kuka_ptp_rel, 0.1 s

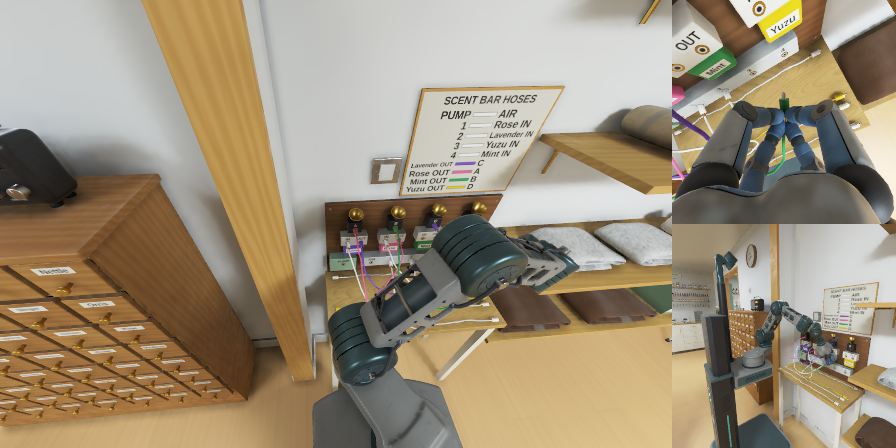R joints -31 112 31 93 -39 40 114, 442 -330 199, 50 -6 -86, -84 -27 -47, 6, tips 0 -13 156, 16 0 157, 0 12 158, -9 0 158. Torso joints 550. Base. Camera 24 154 810, 75 -8 -66, -11 -99 0

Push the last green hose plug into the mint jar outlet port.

PTP_REL {A1 3.12, A2 -1.85, A3 0.61, A4 -1.41, A5 -4.92, A6 2.88, A7 0.68}
GRIP(0.0)
